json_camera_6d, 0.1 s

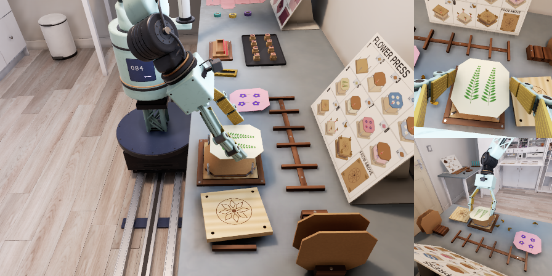R 84 -5 871, 59 62 51, -3 65 -76, 139. Base. Camera 674, -4 -75 -65
{"arm": {"position": [0.084, -0.005, 0.871], "rotation": [0.803, -0.440, -0.401, -0.027, 0.645, -0.763], "gripper": 0.139}, "base": [0.000, 0.000, 0.000]}

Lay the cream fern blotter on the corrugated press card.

{"arm": {"position": [0.069, -0.003, 0.881], "rotation": [0.812, -0.431, -0.394, -0.019, 0.655, -0.755], "gripper": 0.131}, "base": [0.000, 0.000, 0.000]}
